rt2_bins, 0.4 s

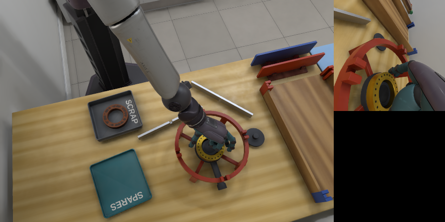R 697 1 66, 31 -23 -92, 64 76 2, 96, tips 15 -13 123, 24 104 125, 6 106 125, -10 40 62, -21 39 56. Camera 783 -243 807, -33 25 -91, 61 79 0

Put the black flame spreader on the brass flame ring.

0 128 132 151 108 105 129 0 128 128 128 128 128 128 128 128 128 128 128 130 128 128 130
